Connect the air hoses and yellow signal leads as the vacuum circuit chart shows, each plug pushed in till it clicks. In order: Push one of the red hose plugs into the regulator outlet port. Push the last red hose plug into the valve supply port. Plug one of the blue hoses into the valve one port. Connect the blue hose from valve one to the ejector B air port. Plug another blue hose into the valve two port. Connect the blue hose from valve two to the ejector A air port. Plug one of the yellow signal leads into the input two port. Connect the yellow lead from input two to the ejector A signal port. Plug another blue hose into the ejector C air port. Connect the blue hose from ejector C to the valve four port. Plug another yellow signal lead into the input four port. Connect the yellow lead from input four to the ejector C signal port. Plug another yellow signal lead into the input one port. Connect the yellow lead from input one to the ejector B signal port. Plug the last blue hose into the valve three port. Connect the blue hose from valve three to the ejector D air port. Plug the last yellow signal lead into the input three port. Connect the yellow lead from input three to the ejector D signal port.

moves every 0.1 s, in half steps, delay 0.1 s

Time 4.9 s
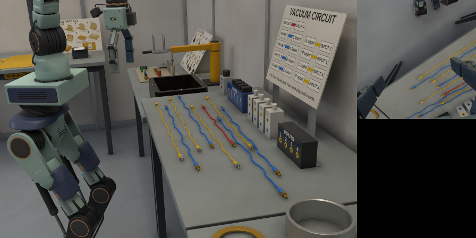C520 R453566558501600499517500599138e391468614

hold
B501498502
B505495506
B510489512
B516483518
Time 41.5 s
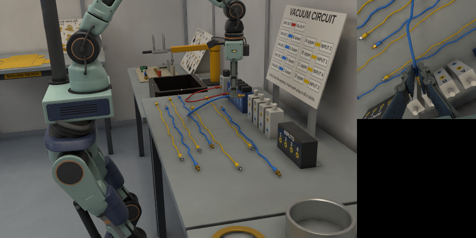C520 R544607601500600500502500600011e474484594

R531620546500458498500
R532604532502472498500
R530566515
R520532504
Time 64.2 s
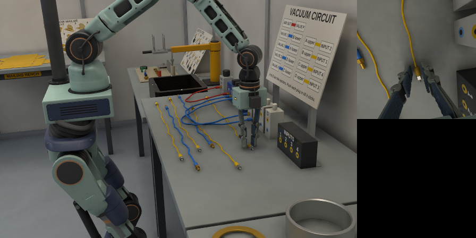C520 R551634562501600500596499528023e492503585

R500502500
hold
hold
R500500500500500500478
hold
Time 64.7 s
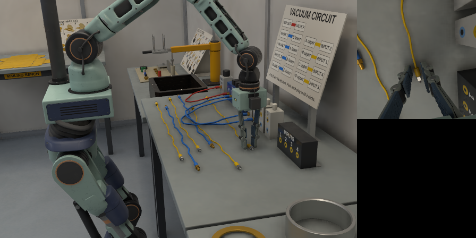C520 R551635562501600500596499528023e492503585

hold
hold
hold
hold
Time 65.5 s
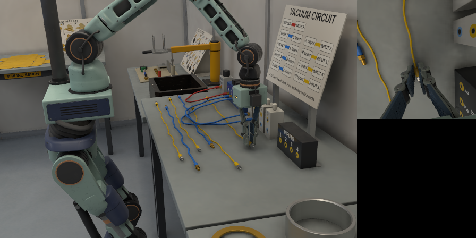C520 R551628560501600500594499535011e490500584

R515414430500434500500
R520424410500426500500
R522440400500424502500
R525456393500424502500
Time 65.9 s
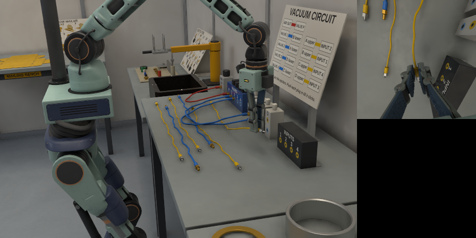C520 R555611542501600500563500578011e485497571

R529476396500422500500
R528522439500424500500
R527564490498424498500
R522584548498428498500
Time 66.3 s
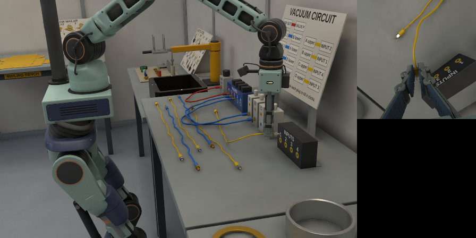C520 R561612527500600500517500599011e487504560

R515576579498440500500
R517554573498464500500
R516530547500488498500
R512512521
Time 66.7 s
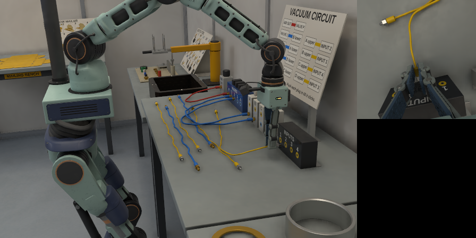C520 R565626541501600499481501598011e492510563

hold
hold
hold
R508502502
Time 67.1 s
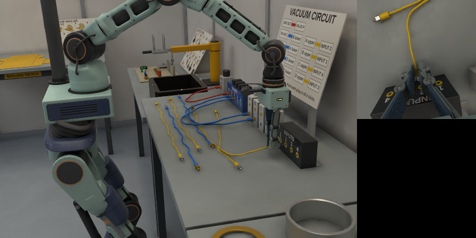C520 R566627542501600500481500598011e493511563

R513502505
R515502505
R516500503
R516498503500500498500
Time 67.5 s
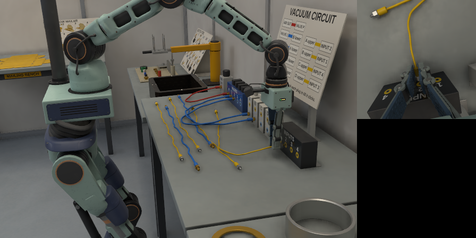C520 R569627543501600500481500598011e495514564

R520498504501500496500
R523496505501500494500
R527496506500500492500
R527494506
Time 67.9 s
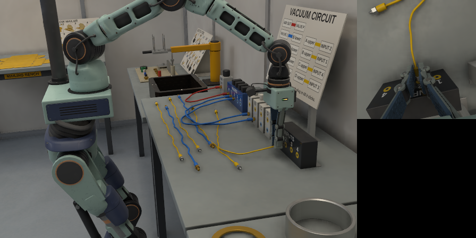C520 R570627543501600500481500598011e495515564

R520494504
R508498502500500498500
R498500500500500502500
R496500499
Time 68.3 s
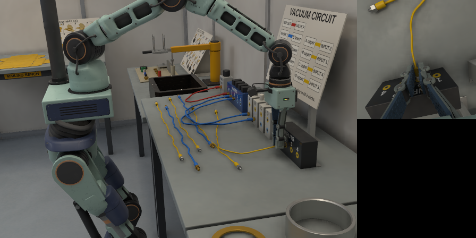C520 R571627544501600500481500598011e496516564

hold
hold
R496502501500500502512
hold
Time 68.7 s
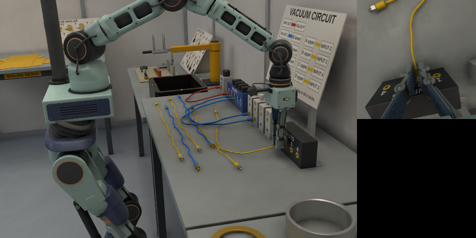C520 R571627544501600500481501598011e496515564

R498500500
hold
R498482502
R491454504
